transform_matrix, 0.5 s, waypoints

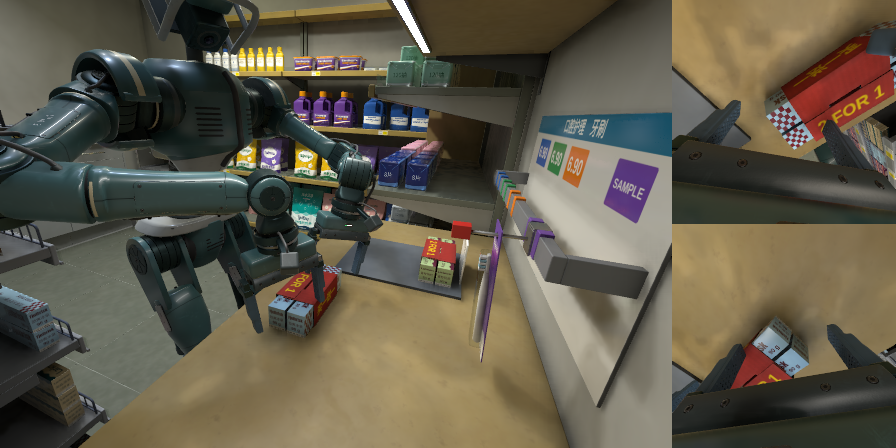R 460 -221 54, 9 11 -99, -46 -88 -14, 108. L 453 -51 52, -12 -16 -98, -62 -76 20, 108. Base. Camera 720 -580 372, -42 84 -34, 89 46 4
right matrix: 0.881 -0.463 0.095 0.460 -0.471 -0.876 0.106 -0.221 0.034 -0.138 -0.990 0.054; gripper: 0.108
left matrix: 0.778 -0.616 -0.122 0.453 -0.628 -0.761 -0.164 -0.051 0.009 0.204 -0.979 0.052; gripper: 0.108
base: 0.000 0.000 0.000

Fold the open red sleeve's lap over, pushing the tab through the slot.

right matrix: 0.883 -0.463 0.077 0.457 -0.468 -0.879 0.086 -0.255 0.027 -0.112 -0.993 0.109
left matrix: 0.781 -0.614 -0.115 0.416 -0.625 -0.766 -0.152 -0.061 0.005 0.191 -0.982 0.111
